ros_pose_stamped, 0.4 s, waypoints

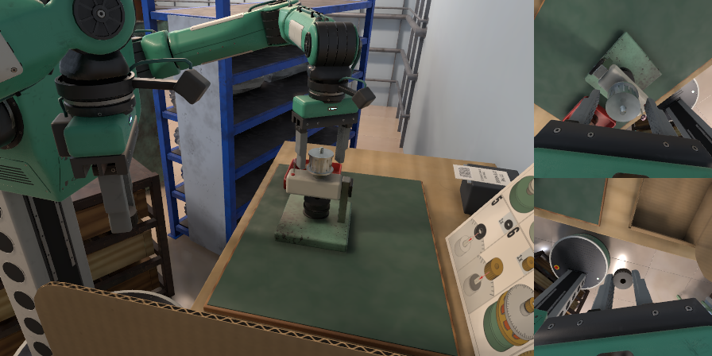R 441 -321 238, 0 1 -100, 47 -88 0, 28. L 606 48 164, -1 0 -100, -79 -61 0, 72. Camera 699 -624 476, -25 85 -47, 96 29 1
right_pose: {position: {x: 0.4410, y: -0.3213, z: 0.2378}, orientation: {x: -0.970, y: -0.244, z: -0.001, w: 0.003}}
right_gripper: {position: 0.0280}
left_pose: {position: {x: 0.6062, y: 0.0479, z: 0.1639}, orientation: {x: 0.897, y: -0.442, z: -0.004, w: 0.001}}
left_gripper: {position: 0.0721}

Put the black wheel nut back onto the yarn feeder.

right_pose: {position: {x: 0.4425, y: -0.3173, z: 0.2379}, orientation: {x: -0.970, y: -0.244, z: -0.001, w: 0.002}}
right_gripper: {position: 0.0000}
left_pose: {position: {x: 0.6058, y: 0.0479, z: 0.1858}, orientation: {x: 0.897, y: -0.442, z: -0.003, w: 0.001}}
